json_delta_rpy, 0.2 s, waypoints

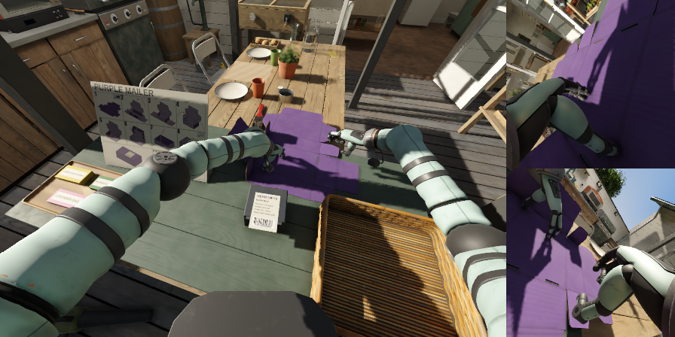R 625 -300 88, 28 20 -94, 66 67 34, 28, tips 13 11 90, 13 67 91, 5 37 63. L 619 -79 12, 11 7 -99, -64 77 -2, 81, tips 13 10 102, 18 -89 104, 4 -90 105. Base. Head 0 45. Camera 128 -1 579, 63 0 -78, 0 -100 0

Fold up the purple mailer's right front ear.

{"right": {"position": {"x": -118.8, "y": 17.1, "z": -49.9}, "rotation": {"roll": -1.7, "pitch": 12.5, "yaw": 0.7}, "grip": 0.34, "thumb": {"thumb_x": 0.1, "thumb_y": 0.0, "thumb_z": -0.1}, "index": {"index_x": -0.2, "index_y": 0.0, "index_z": -0.1}, "middle": {"middle_x": 0.0, "middle_y": 0.7, "middle_z": 0.1}}, "left": {"position": {"x": -3.5, "y": 0.3, "z": -9.4}, "rotation": {"roll": 0.9, "pitch": 1.0, "yaw": -0.6}, "grip": 0.89, "thumb": {"thumb_x": 1.9, "thumb_y": -4.9, "thumb_z": 0.6}, "index": {"index_x": -0.8, "index_y": -0.7, "index_z": 0.5}, "middle": {"middle_x": 2.9, "middle_y": 1.4, "middle_z": 2.0}}, "head": {"pan": 0.1, "tilt": 0.0}}
